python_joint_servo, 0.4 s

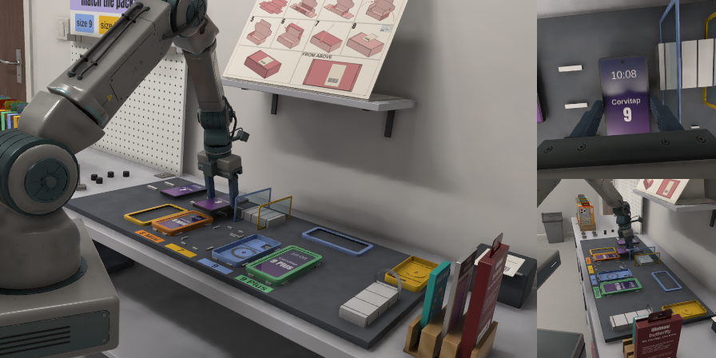R joints -22 40 20 99 -29 33 35, 530 334 825, 19 9 -98, 41 -91 0, 69. Torso joints 454. Base. Camera 16 -801 1223, 48 84 -26, 88 -47 9
arm.servo_j([-0.379, 0.703, 0.351, 1.732, -0.502, 0.579, 0.606])
arm.gripper.move(0.069)
torso.move(0.454)
base.move(0.000, 0.000, 0.000)

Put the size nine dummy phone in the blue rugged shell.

arm.servo_j([-0.401, 0.498, 0.322, 2.123, -0.559, 0.389, 0.750])
arm.gripper.move(0.065)
